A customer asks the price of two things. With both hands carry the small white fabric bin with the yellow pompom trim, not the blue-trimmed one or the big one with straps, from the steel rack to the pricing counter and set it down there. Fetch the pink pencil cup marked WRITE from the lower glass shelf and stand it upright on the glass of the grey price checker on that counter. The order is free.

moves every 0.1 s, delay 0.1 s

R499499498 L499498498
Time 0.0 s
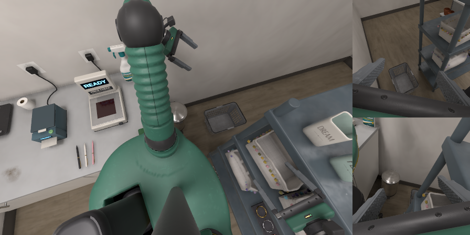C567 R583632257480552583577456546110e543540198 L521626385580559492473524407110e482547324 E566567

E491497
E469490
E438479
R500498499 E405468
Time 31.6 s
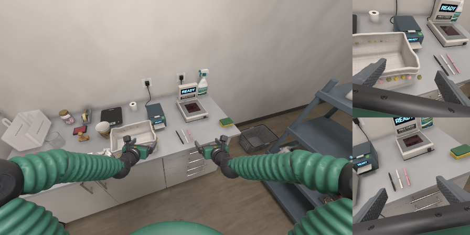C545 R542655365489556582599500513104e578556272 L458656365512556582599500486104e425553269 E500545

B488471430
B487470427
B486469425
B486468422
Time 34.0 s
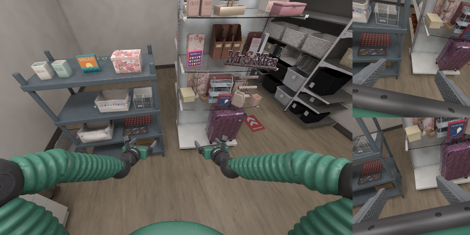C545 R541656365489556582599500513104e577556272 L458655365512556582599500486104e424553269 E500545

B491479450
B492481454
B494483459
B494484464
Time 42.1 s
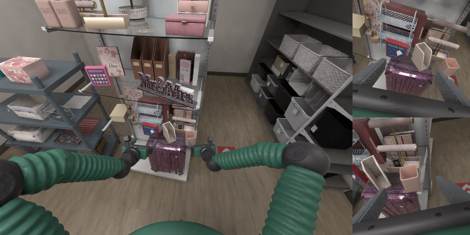C545 R535682383491557582599500511104e583584299 L458655365512556582599500486104e427553270 E500545

R490536525500501500500
R492533526e483534520
R493529526500501500500e484531516
R494523523e487527512
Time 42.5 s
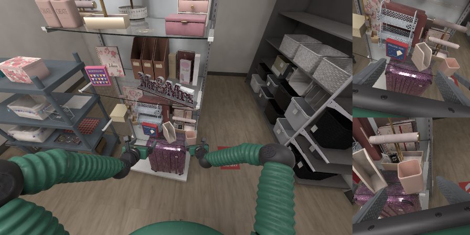C545 R531698394492557582599500510104e578600309 L458655365512556582599500486104e427553270 E500545

R497517519
R498510514
R499504509
R500500504500500500500
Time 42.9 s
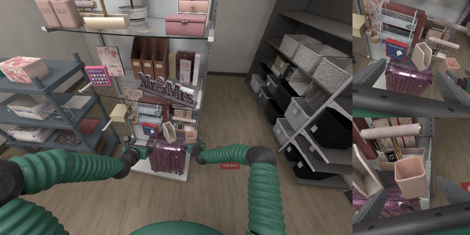C545 R529707403492557582600500510104e574609312 L458656365512556582599500486104e427553270 E500545

hold
hold
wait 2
R501498499
hold
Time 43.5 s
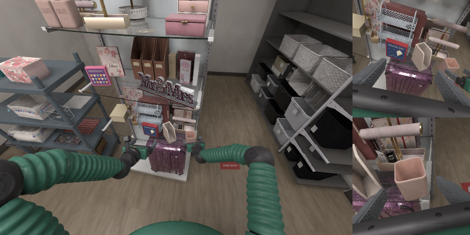C545 R529707404492557582600500510104e574610313 L458656365512556582599500486104e427553270 E500545

hold
hold
R500501503
R500504507
R499508512
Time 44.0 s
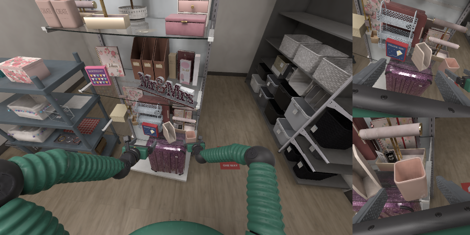C545 R529708405492557582600500510104e573610313 L458656365512556582599500486104e427553270 E500545

R498511517
R498513519
R498512519
R498510516
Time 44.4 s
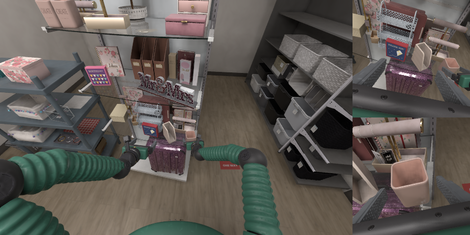C545 R529713411492558581600500510104e570617315 L458656365512556582599500486104e427553270 E500545

R498507513
R499504508
R500501504
R500500501
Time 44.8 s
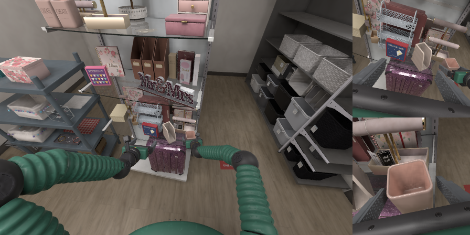C545 R528717418492557581600500510104e566623316 L458656365512556582599500486104e427553270 E500545

hold
hold
R501498499500500500460
R501498499500500500460
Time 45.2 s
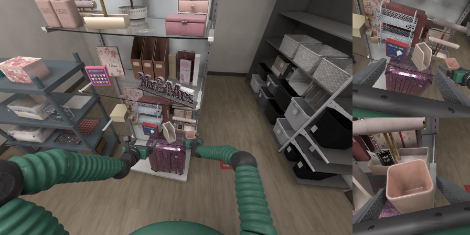C545 R528717418492557581600500510104e565624316 L458656365512556582599500486104e427553270 E500545

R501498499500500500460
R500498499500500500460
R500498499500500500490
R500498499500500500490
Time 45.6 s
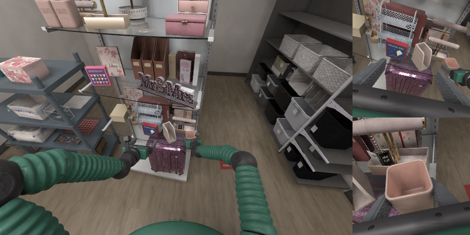C545 R528717418492558581600500510072e565623316 L458656365512556582599500486104e427553270 E500545

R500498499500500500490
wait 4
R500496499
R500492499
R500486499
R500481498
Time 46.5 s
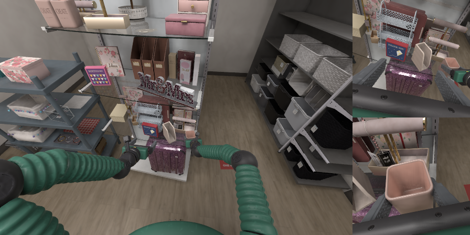C545 R528716418492558581600500510072e565622315 L458656365512556582599500486104e427553270 E500545

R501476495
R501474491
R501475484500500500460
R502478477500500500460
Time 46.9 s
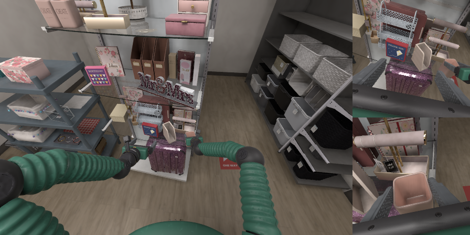C545 R528707416492557582600500510073e568614315 L458656365512556582599500486104e427553270 E500545

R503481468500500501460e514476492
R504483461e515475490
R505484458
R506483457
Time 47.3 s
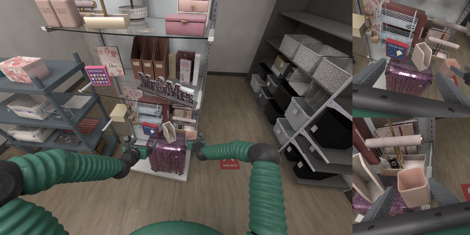C545 R530699402492557582600500510073e574603311 L458655365512556582599500486104e427553270 E500545

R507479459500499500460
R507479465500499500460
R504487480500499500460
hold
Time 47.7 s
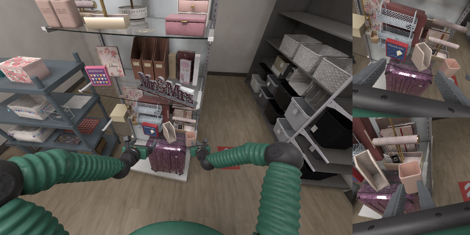C545 R532691387491557582599500510018e581593305 L458655365512556582599500486104e427553270 E500545

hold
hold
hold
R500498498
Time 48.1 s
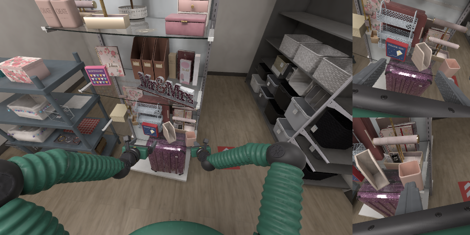C545 R532691387491557581599500511000e581592304 L458655365512556582599500486104e427553270 E500545

R500499499500500500510
R500500502500500500508
R499503504500500500518
R499506507
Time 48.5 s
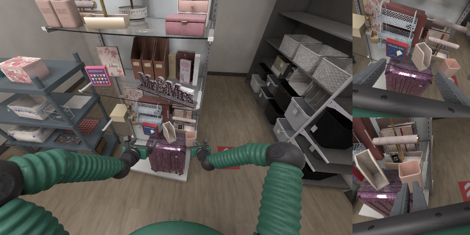C545 R532692388491557581599500511006e581592305 L458655365512556582599500486104e427553270 E500545

R498508509500500500540
R498509510
R498510510500500500532
R498510511
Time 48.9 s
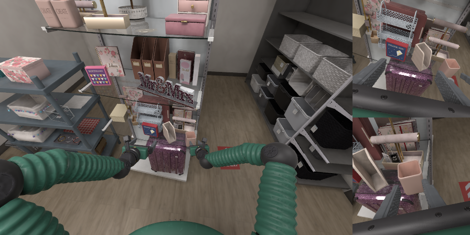C545 R531696392491557581599500511053e580596307 L458655365512556582599500486104e427553270 E500545

R498510511500499500528
R498509511
R498510512500500500521
R498511514
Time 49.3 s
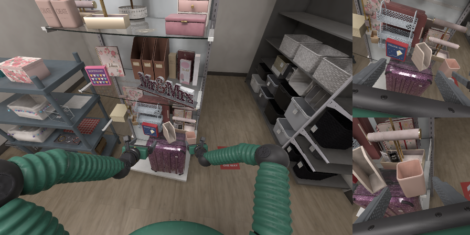C545 R531701397490558581599500512095e578602309 L458655365512556582599500486104e427553270 E500545

R498513517
R497514520
R497514522
R497515523
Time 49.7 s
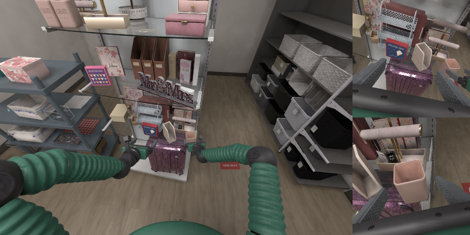C545 R530707405491558581599500511102e575609312 L458655365512556582599500486104e427553270 E500545

R497515522501500500503
R497514520
R498511518
R499509515500500500500
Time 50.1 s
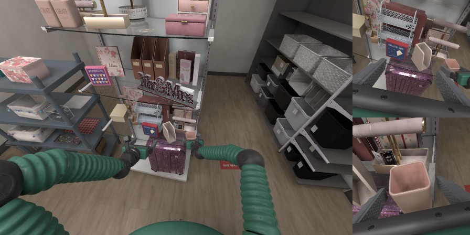C545 R528714415491557581599500511105e570619315 L458655365512556582599500486104e427553270 E500545

R499506510
R500502505
R500500502
hold
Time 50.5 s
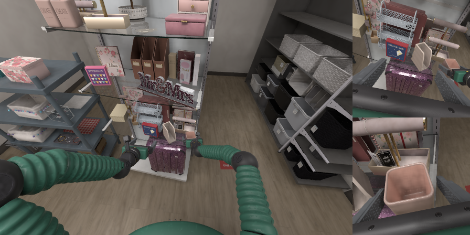C545 R528717419491557581599500511105e566624315 L458655365512556582599500486104e427553270 E500545

hold
R500498499
R500498499500500500460
R500498499500500500460
R500498499500500500460
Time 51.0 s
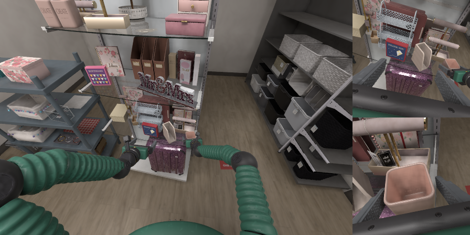C545 R528717419491557581599500511094e566624316 L458655365512556582599500486104e427553270 E500545

R500498499500500500460
R500498499500500500460
R500498499500500500490
R500498499500500500490
R500498499500500500490
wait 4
R501495499
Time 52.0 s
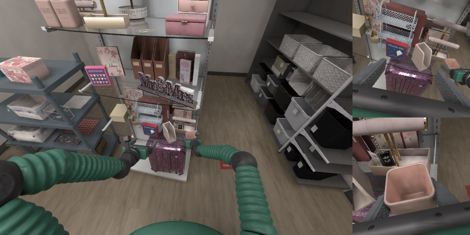C545 R528717419491558581599500511072e566624316 L458655365512556582599500486104e427553270 E500545

R501492499
R501486499
R500481498
R501476495e501478499
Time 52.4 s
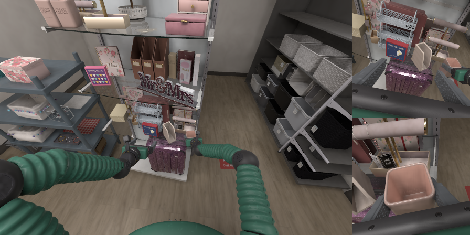C545 R528714419491558581599500511072e566622315 L458655365512556582599500486104e427553269 E500545

R501474492
R502475484
R503477476
R505479468
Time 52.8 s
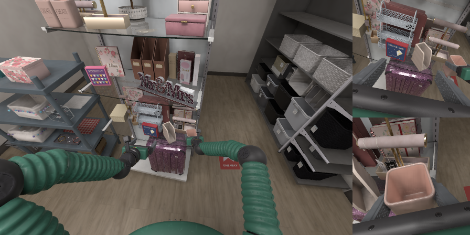C545 R529705414491558581599500511072e568612314 L458656365512556582599500486104e427553270 E500545

R505482462
R505483458
R506481457
R508478458500499500500e515473484
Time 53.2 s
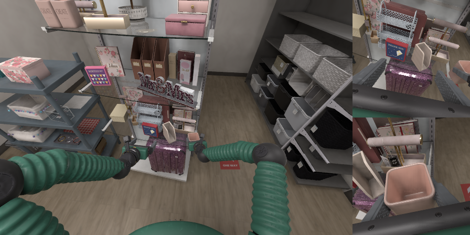C545 R531698398491558581599500511072e576601310 L458656365512556582599500486104e426553270 E500545

R510474460e514470481
R512469463500499500500e514467477
R514465464500498500500e514464472
R515463465e513462468
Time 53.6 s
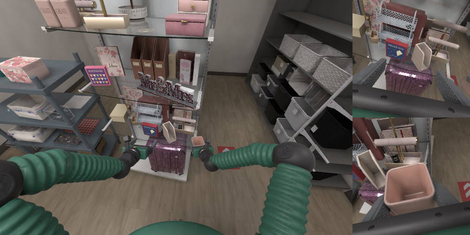C545 R535686382490558581599500513072e583588301 L458655365512556582599500486104e427553270 E500545

R515463467501498500500e510463465
R513466472501498500500
R511472476
R507479483500499500500
